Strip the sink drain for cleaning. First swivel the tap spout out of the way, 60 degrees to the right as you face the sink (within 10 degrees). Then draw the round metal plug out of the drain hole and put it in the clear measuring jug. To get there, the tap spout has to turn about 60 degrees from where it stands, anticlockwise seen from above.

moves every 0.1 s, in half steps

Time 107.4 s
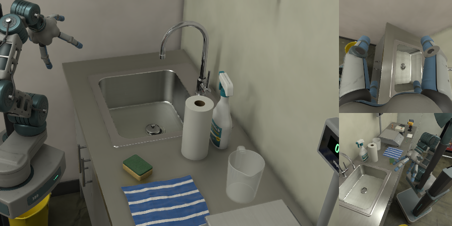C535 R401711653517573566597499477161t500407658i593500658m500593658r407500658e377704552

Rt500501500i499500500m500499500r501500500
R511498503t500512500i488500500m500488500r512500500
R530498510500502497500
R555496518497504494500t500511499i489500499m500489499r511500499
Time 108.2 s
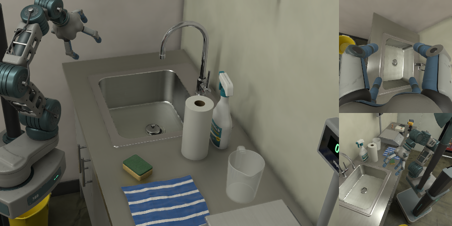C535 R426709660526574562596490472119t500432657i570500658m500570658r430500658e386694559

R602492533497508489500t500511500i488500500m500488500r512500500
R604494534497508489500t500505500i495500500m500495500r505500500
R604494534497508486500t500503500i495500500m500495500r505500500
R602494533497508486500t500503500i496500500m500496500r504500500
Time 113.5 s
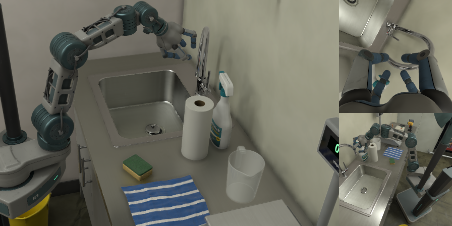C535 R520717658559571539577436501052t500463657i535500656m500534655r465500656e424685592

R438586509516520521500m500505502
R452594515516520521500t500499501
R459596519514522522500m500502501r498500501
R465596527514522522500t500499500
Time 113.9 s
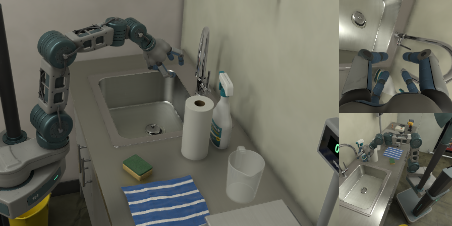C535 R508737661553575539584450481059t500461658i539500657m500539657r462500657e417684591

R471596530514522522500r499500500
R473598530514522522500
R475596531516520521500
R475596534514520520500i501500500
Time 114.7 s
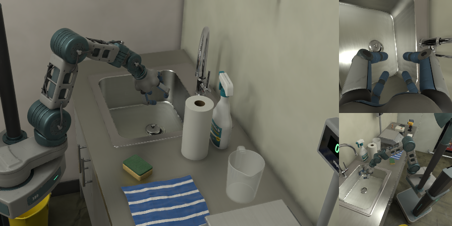C535 R496779675542582540583484447060t500460657i539500657m500539658r461500657e425689606

R468594530510518515500
R468596527509516514500
R469596526507514513500
R476594521506510508500
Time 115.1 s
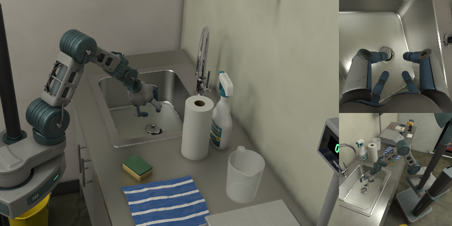C535 R490800681538583540577496436060t500460657i540500657m500539658r461500657e430695617

R483588520504508507500
R493572516
R500552511501502501500
R500528506
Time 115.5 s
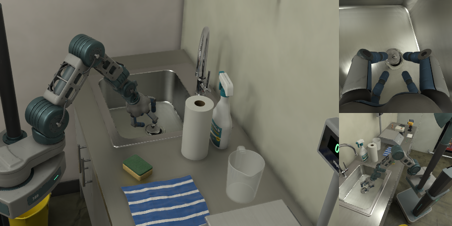C535 R488816685537584540574500433060t500460657i540500657m500539658r461500657e435704625

hold
hold
hold
Rt500510500i501500500m500490500r510500500
Rt500513500r507500502
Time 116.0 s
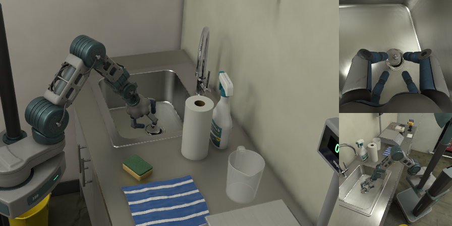C535 R488817685537584540574500433057t500462657i540500657m500538658r462500657e435704626

Rm500490500r517500494
Ri501500500m500493500r517500494
Rm500496500r517500493
Rr516500492
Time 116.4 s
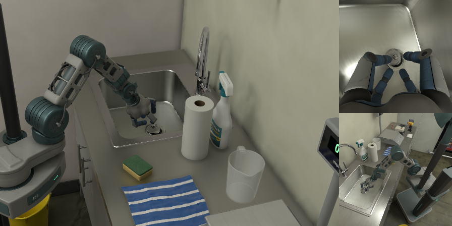C535 R488817685537584540574500433035t500473657i541500657m500527658r481500652e435704626

Rr516500491
Rr515500490
Rr514500489
Rr513500489
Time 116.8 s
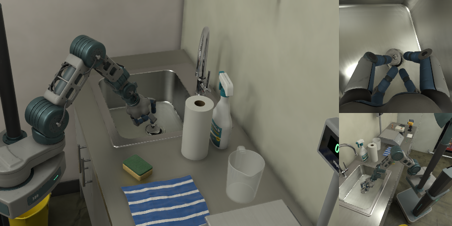C535 R488817685537584540574500433034t500473657i541500657m500526658r499500642e435704626

Rr513500488
Rr512500487
R500502500r511500487
R506512506r510500486
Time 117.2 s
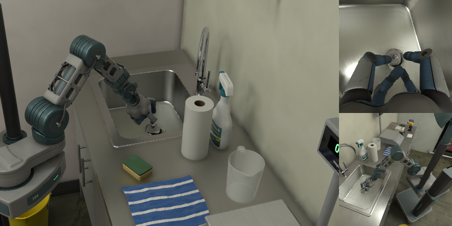C535 R488817685537584540574500433034t500473657i541500657m500526658r513500627e435705626

R511526511r509500486
R516538515r508500485
R517544517r506500487
R516540515r503500490
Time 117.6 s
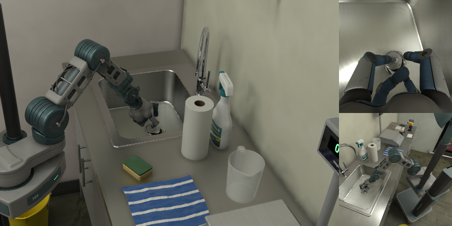C535 R491824688536584540574500433034t500473657i541500657m500526658r523500611e439711630

R514532514r501500492
R509522511r500500493
R506516508r500500493
hold
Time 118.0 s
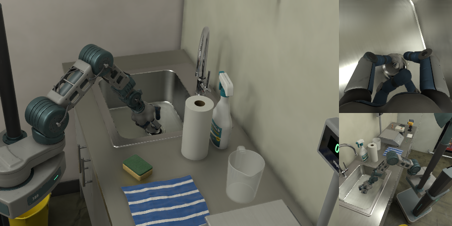C535 R493830691536584540574500433034t500473657i541500657m500526658r524500602e441717633

hold
hold
hold
Rt500509501i491500501m500492501
Rt500511500m500491500
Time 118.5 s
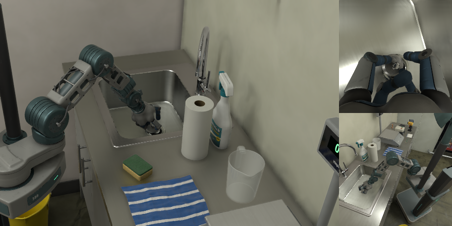C535 R493830691537584540574500433031t500475658i540500657m500525658r524500599e441717633

Rt500509500i491500501m500490499
Ri491500499m500488496
Rt500503499m500487495
Rt500505499m500488496
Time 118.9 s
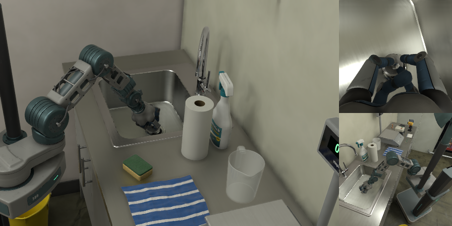C535 R493830691537584540574500433016t500482658i528500658m500517658r524500599e441717633

R500500500t500507498i498500500
Rt500509496
Rt500511495
Rt500512494
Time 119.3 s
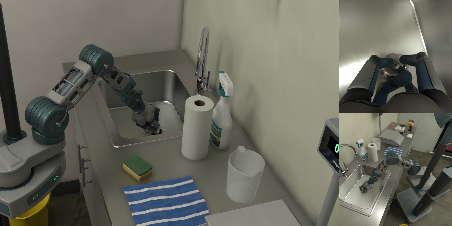C535 R493830691537584540574500433015t500483658i527500658m500517659r524500599e441717633

hold
hold
R501480496
R501456490
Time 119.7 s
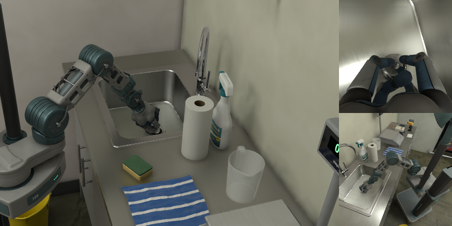C535 R493829691537584540574500433015t500485657i527500658m500519659r524500599e441716632

R503430477500502500500
R501416462499504501500
R502410446499506501500
R502410435499506501500
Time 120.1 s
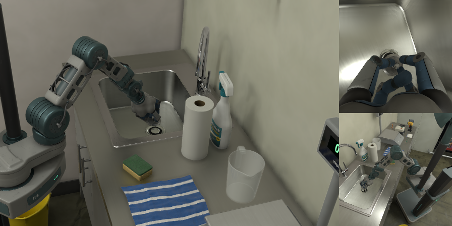C535 R494812683537584539572500431015t500486657i527500658m500519660r524500599e436703623

R502414426500508503500
R502418418499510504500
R503422414497510503500
R502426412497510503500
